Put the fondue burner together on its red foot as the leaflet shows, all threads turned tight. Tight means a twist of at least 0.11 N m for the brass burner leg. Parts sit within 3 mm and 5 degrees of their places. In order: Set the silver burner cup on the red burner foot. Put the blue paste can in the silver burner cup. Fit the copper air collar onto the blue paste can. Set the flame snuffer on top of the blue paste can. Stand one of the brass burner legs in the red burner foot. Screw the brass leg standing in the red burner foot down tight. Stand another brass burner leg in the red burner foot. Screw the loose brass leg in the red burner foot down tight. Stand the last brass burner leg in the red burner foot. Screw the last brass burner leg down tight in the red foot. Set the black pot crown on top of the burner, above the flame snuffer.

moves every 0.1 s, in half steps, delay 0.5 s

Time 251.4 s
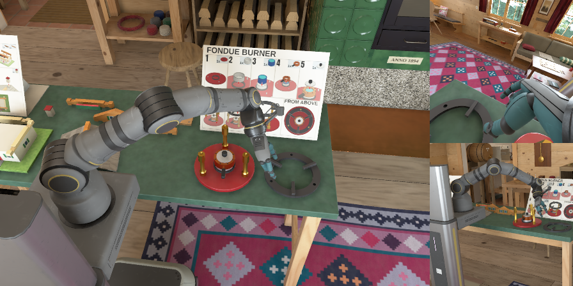C548 R544707410548588502485510402038t513505604i513574605m506536562e474629390

hold
hold
hold
hold
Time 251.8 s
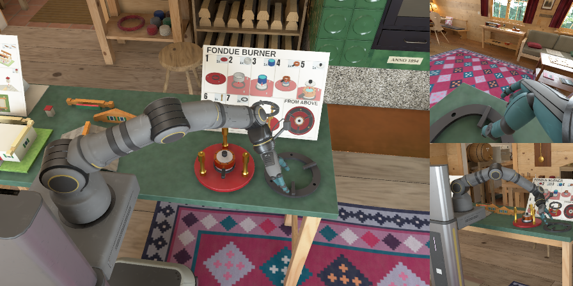C548 R552715406557582503488512401043t513501604i513577605m506536562e477636389

hold
hold
hold
hold
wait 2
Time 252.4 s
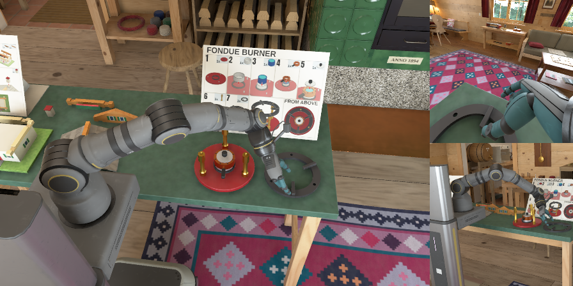C548 R553717406558581504489512401044t513501604i513577605m506536562e477638389

hold
hold
R506504501
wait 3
R505504503
hold
R505508503
R511520502
R519536503
R525548503
R527554505
R525550503
R521542502
